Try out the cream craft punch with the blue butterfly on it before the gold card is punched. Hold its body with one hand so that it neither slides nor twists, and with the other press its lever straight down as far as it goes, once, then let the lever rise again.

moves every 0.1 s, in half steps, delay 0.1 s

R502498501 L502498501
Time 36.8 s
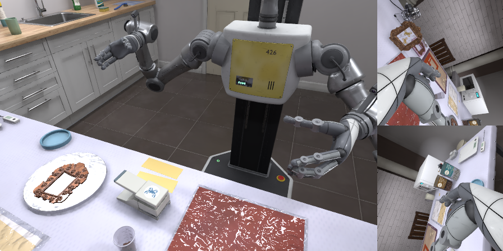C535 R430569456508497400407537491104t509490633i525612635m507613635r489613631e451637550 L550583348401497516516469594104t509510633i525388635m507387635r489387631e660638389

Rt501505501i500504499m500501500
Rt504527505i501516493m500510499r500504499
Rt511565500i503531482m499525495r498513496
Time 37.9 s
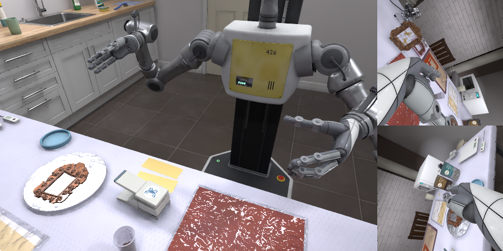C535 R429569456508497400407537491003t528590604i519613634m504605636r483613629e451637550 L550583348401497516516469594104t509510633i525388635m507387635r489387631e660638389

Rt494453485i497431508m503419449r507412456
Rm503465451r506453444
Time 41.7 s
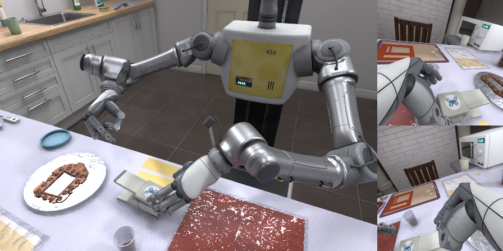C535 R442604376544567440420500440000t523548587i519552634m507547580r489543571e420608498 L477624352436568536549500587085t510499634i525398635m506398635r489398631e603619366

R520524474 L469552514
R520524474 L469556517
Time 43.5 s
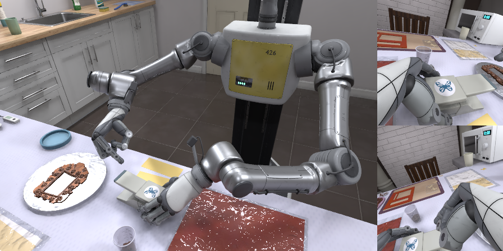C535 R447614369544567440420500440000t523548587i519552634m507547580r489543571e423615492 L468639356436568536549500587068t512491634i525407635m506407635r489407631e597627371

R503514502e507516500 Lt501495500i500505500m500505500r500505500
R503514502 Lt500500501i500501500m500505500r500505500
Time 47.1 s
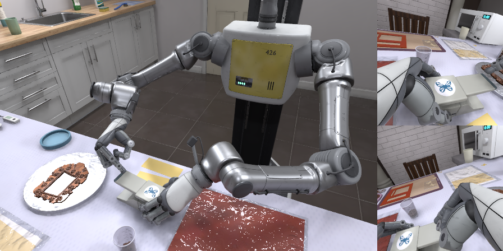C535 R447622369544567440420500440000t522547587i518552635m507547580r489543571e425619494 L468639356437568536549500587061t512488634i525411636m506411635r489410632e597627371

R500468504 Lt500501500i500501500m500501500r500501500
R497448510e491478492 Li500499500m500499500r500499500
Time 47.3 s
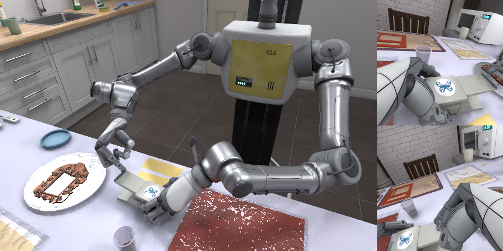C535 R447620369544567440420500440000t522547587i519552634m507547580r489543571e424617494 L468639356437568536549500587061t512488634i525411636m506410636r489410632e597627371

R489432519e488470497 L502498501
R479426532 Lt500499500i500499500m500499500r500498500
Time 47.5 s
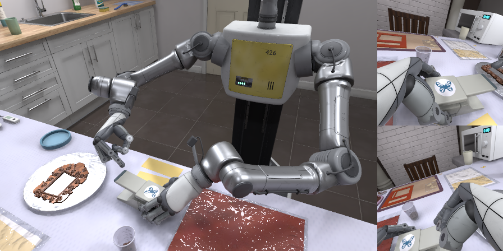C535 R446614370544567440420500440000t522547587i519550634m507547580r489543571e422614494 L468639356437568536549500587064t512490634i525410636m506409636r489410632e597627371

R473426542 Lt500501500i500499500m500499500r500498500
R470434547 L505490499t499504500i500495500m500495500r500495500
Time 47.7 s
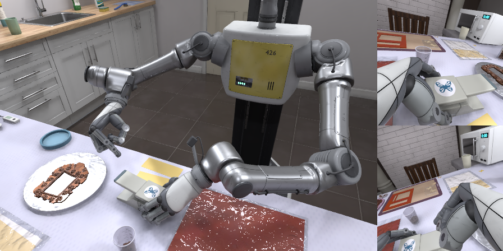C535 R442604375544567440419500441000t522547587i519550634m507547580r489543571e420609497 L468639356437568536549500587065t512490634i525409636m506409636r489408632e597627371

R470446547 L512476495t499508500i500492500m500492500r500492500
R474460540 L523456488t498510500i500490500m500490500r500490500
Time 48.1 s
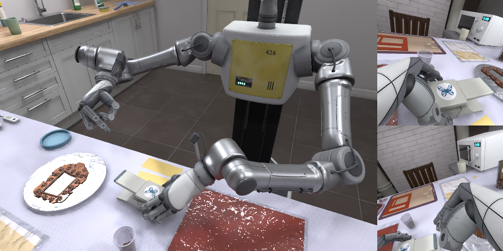C535 R436596383544567440420500441000t522547587i519550634m507547580r489543571e418602505 L471633354436568536549500587083t510499634i525400636m507400636r489399632e601622368

L550422474t499509499i500490499m500490499r500491500e527468479
R502496501 L554422471m500493500r500493500e532464477
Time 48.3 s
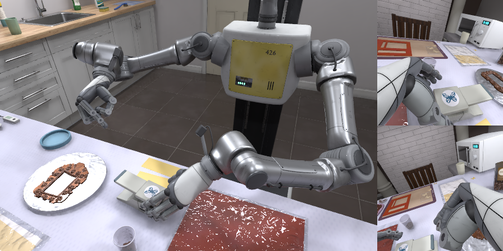C535 R435595385544567440420500440000t522547587i519550634m507547580r489543571e418602506 L478622350436568536549500587099t509506634i525392636m507391635r489390632e604619365

L558424469i500496499e534462478
Re502508492 L554432471e532466482
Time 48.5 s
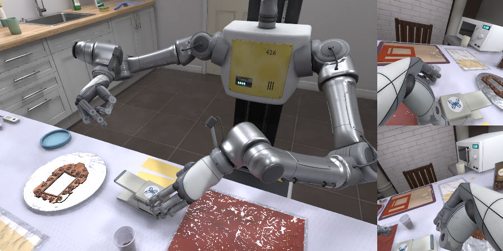C535 R435595385544567440420500440000t522547587i519550634m507547580r489543571e418601506 L482616348436568536549500587104t509510633i525388635m507388635r489387632e608615363

L543446479e524474486
L529466487
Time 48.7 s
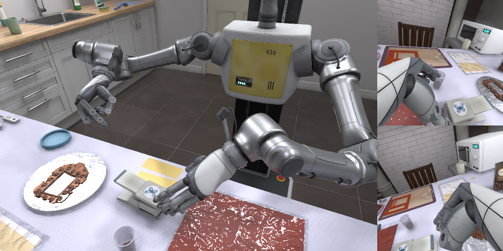C535 R435594385544567440420500440000t522547587i519550634m507547580r489543571e418602506 L488609345436568536549500587104t509510633i525388635m507387635r489386632e611612361

R502498501 L513484494
hold
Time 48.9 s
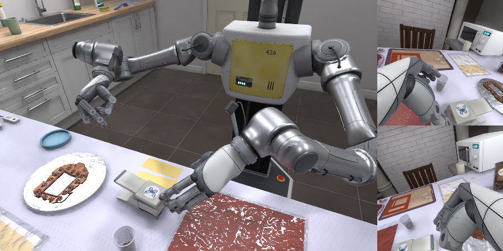C535 R435595385544567440420500440000t522547587i519550634m507547580r489543571e418602506 L490607344436568536549500587104t509510633i525388635m507387636r489386632e612611361

hold
hold
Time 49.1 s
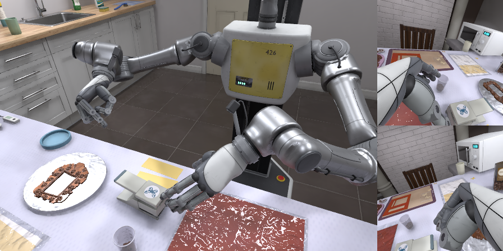C535 R435595385544567440420500440000t522547587i519550634m507547580r489543571e418602506 L490606343437568536549500587104t509510633i525388635m507387636r489386632e612611361

hold
hold
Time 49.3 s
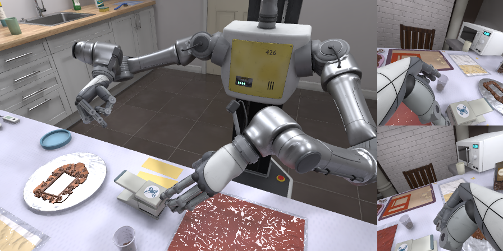C535 R435595385544567440420500440000t522547587i519550634m507547580r489543571e418602506 L490606343437568536549500587104t509510633i525388635m507387636r489386632e612611361

hold
hold
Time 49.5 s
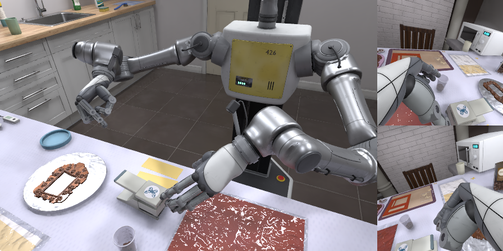C535 R435595385544567440420500440000t522547587i519550634m507547580r489543571e418602506 L490607343437568536549500587104t509510633i525388635m507387636r489386632e612611361

hold
hold
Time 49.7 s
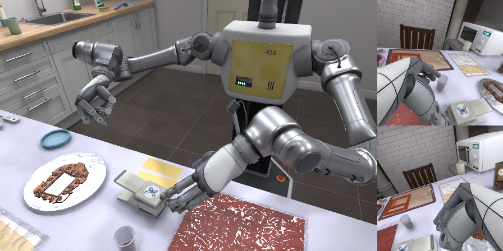C535 R435595385544567440420500440000t522547587i519550634m507547580r489543571e418602506 L490607343437568536549500587104t509510633i525388635m507387636r489386632e612611361

done
